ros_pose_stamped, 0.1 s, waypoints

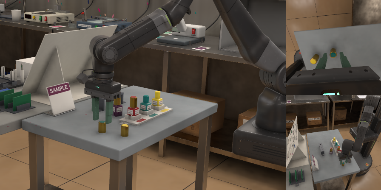R 508 394 847, 0 -1 -100, 100 -5 0, 41. Base. Camera -338 1556 1330, 50 -82 -27, -85 -52 4
pose: {position: {x: 0.5081, y: 0.3942, z: 0.8473}, orientation: {x: 0.726, y: 0.687, z: -0.002, w: 0.001}}
gripper: {position: 0.0412}
base: {forward: 0.0000, left: 0.0000, turn_left: 0.000}

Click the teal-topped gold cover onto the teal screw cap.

pose: {position: {x: 0.5077, y: 0.3939, z: 0.8278}, orientation: {x: 0.729, y: 0.685, z: -0.002, w: -0.002}}
gripper: {position: 0.0012}
base: {forward: -0.0003, left: -0.0003, turn_left: 0.000}
